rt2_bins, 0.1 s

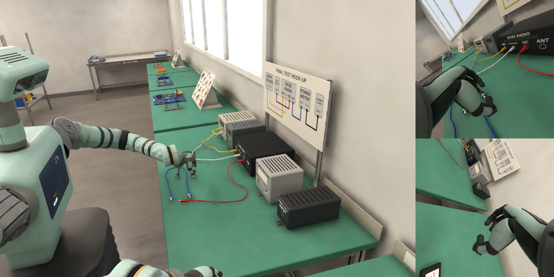R 430 -374 1051, 31 -10 -94, 75 63 18, 15, tips 14 20 90, 14 59 91, 5 36 62. L 516 321 931, 37 5 -93, -29 -94 -17, 15, tips 14 -20 91, 14 -59 91, 5 -37 62. Base. Camera 380 -707 1553, 18 89 -42, 97 -23 -7

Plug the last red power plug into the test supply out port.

0 128 128 128 128 128 128 208 128 128 128 128 128 128 128 128 128 128 128 128 128 128 128 205 128 128 128 128 128 128 128 128 128 112 114 128
